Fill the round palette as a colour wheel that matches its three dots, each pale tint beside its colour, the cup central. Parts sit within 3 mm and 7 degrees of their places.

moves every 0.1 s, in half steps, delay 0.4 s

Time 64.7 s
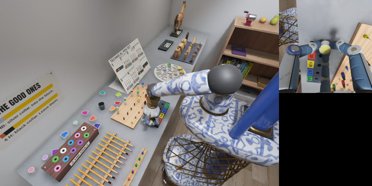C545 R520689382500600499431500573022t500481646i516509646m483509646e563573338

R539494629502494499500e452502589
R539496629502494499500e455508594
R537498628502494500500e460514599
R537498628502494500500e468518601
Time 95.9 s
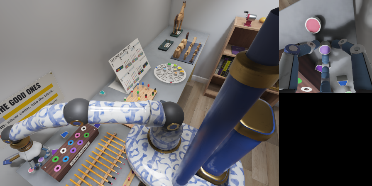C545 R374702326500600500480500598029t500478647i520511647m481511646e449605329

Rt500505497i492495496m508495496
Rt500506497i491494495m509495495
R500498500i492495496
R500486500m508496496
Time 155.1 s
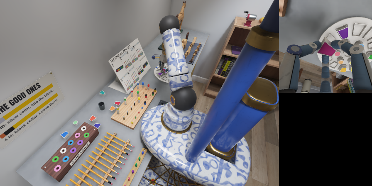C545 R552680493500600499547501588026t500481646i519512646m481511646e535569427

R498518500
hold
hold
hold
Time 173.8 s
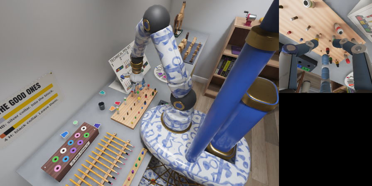C545 R494677433501600501529499596036t500474647i523513647m477513646e514549387

R389500422500438500500
R389502424498438501500
R389502424498440501500
R389502424500440502500
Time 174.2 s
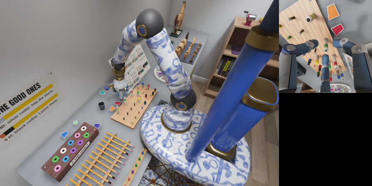C545 R470676416500600501482500598036t500474647i523513647m477513646e508550380

R389502424500440502500
R390500425500442502500
R389500424500444502500
R387502424500450502500
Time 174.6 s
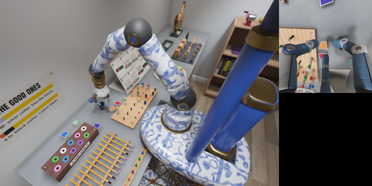C545 R445676399501600500439500579036t500474647i523513647m477513646e498556375

R390506427498456501500
R397520430497462503500
R410536439499470504500
R432552457500478502500
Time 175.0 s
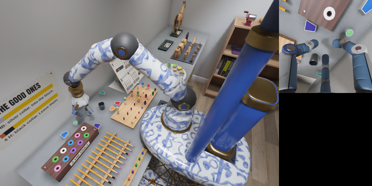C545 R420676382501600501410501544036t500474647i523513647m477513646e486567371

R459560474500486502500
R480552489
R494536499
R500518502500500502500
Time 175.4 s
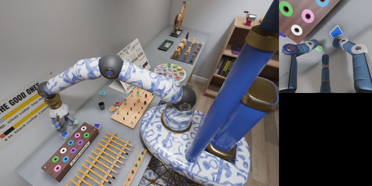C545 R398681366501600500401501516036t500474647i523513647m477513646e473586366

R500506502
hold
hold
hold
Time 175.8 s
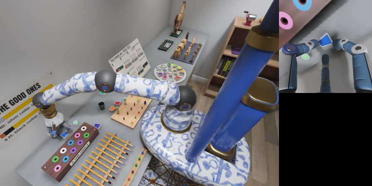C545 R392692362501600500400501510036t500474647i523513647m477513646e468599364

hold
R500506500t500498500i502501500m498501500
R500512502500498500500
R500520502
R500528500
R500528500
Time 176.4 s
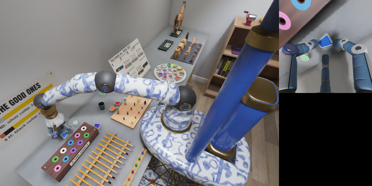C545 R392692362500600500400500510036t500474647i523513647m477513646e468600364

R500524500
R502520500
R500512500
R500506500
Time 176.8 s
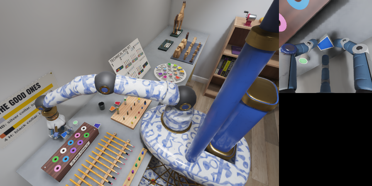C545 R392697363500600500400500509040t500472647i525514647m476514646e467603364

hold
hold
hold
Rt500505500i496498500m504498500
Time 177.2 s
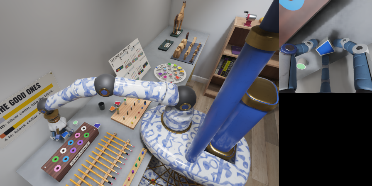C545 R392701363500600500400500509040t500472647i525514647m476514646e467605364

hold
Rt500505500i496498500
Rt500505500i495498500m504498500
Rt500505500i496498500
Rt500501500i498499500m499500500
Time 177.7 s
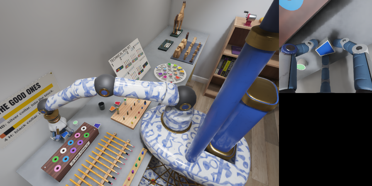C545 R392701363500600500400500509036t500474647i523513647m477513646e467605364

Rt500503498i496497498m504497498
Rt500506497i492495496m508495496
R500492502m509495496
R500478500
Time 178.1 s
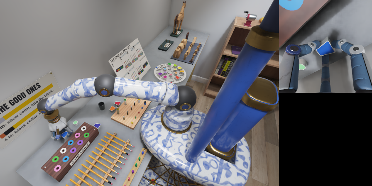C545 R392701363500600500400500509029t500479647i520512647m480512647e467605364

R508458500
R521438499
R537424501
R549416501
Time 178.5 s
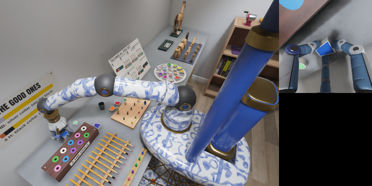C545 R392700363500600500400500509027t500479646i519511646m480512646e467605364

R548426499
R537444499
R523462499
R510472500
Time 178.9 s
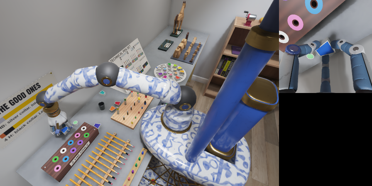C545 R398686363500600500400500509027t500479646i519511646m480512646e471591364

R502482500
R500492500
hold
hold
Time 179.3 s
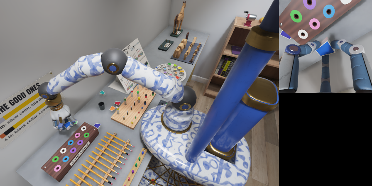C545 R405675363500600500400500509027t500479646i519511646m480512646e478577365

B501496500
B502484501
B504468503
Ri493497497m507495497 B506457503
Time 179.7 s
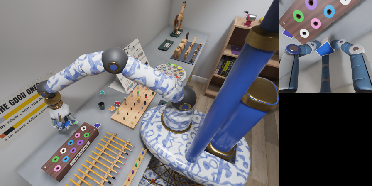C545 R405673363500600500400500509027t500479646i519511646m480512646e479576365

B507454503
B506460503
B503473502
hold
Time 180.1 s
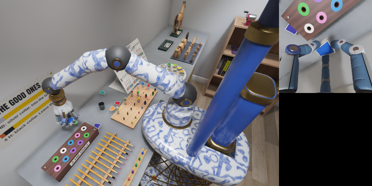C545 R408673370500600500400500508027t500479646i519511646m480512646e481576371

hold
R499500498502500500500
hold
R501498502
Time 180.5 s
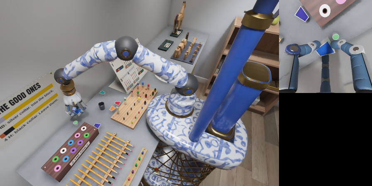C545 R414673384500600499400500508027t500479646i518511646m480511646e487576386

hold
hold
hold
R502482500
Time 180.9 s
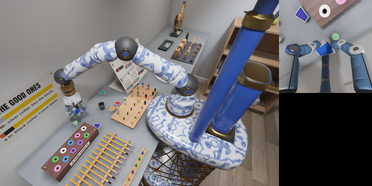C545 R413673384500600500400500508027t500479646i518511646m480511646e487576386

R507466506
R530466530500502500500
R554476556500506500500
R574490577500510500500
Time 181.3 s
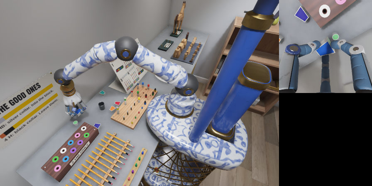C545 R413673384500600500400500508027t500479646i518511646m480511646e487576386

R585502590500514498500
R590508596500520498500
R590510596500526498500
R588512597500530498500
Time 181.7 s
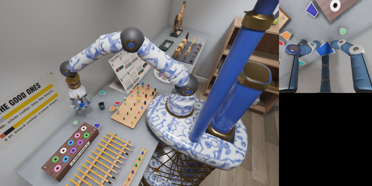C545 R422667392499600500401499511027t500479646i518511646m480511646e493568389

R588512597500532500500
R587510599500532500500
R586510597500534498500
R586510598500534498500
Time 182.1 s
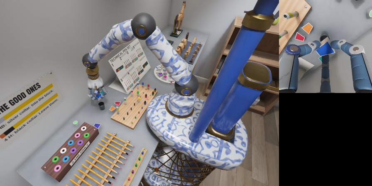C545 R441669413500600500404499527027t500479646i518511646m480511646e504558397

R586512598500534498500
R586512598500534498500
R586510598500534498500
R586510598500536500500
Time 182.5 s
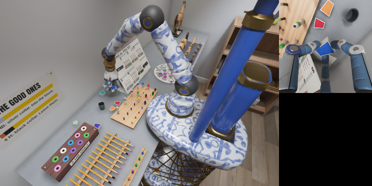C545 R461672434499600500414500551027t500479646i518511646m480511646e512553405

R586510598500536500500
R584512598502534499500
R585512600502534499500
R586510598500534500500t499506497i494496497m508495497
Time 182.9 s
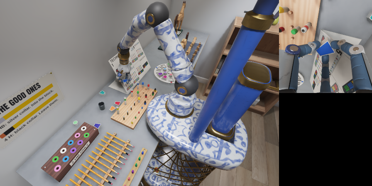C545 R479674456500600500430500571027t500479646i518511646m480511646e518553414

R586510598500534500500
R587512599500534498500
R586512598502534499500
R586510597502534500500
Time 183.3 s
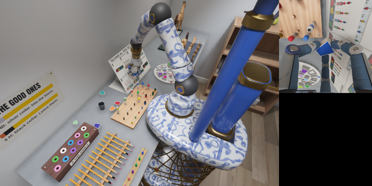C545 R498677478500600500452500587027t500479646i518511646m480511646e523556425

R588510597502534500500
R588512597502530500500
R586512595502526500500
R583512590502522500500
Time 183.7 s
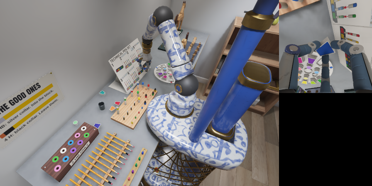C545 R517679500500600499476501597027t500479646i518511646m480511646e528562437

R577514582502518500500
R562522566502514499500
R544530548502508499500
R523532526502504500500
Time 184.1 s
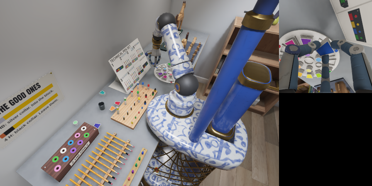C545 R536682521500600499498501600027t500479646i518511646m480511646e535573451

R508528508
R500516500
hold
hold
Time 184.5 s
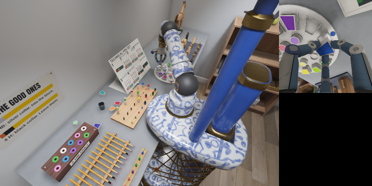C545 R549687534500600499507501600027t500479646i518511646m480511646e543587461

R500500500
hold
R500502498
R501508496t499506498i495497498m509495496
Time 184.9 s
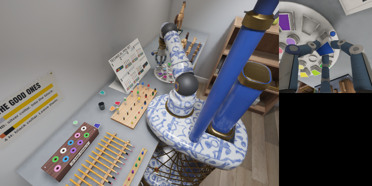C545 R549690534500600500507500600027t500479646i518511646m480511646e544590462

R501514496500498500500
R501518496
R500522498
R500524500
R500522500
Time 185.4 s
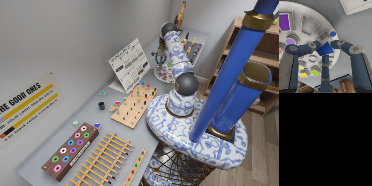C545 R549691534500600500507500600027t500479646i518511646m480511646e543590462

R500516500
R500512500
R500508500
R500504500
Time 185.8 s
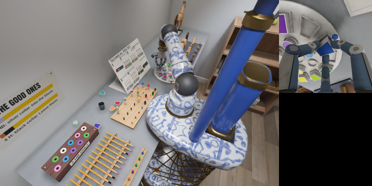C545 R549696534500600500506500600027t500479646i519511646m481512646e544592463

hold
hold
Rt500503499i497499499m504497498
Rt500501500i499500500m501500500
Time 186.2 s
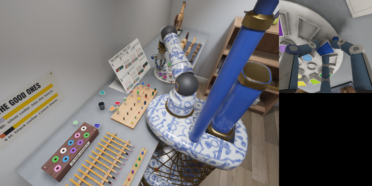C545 R549699533500600500506500600027t500479646i519510646m481511646e544594464

Rt500499500i501500500m499500500
Rt500498500i502501500m499501500
Rt500498500i502501500m498501500
Rt500498500i502501500
hold
Rt500498500i501501500
R500490500i501501500m499500500
R500472500
R496448493t500499500
R486424480
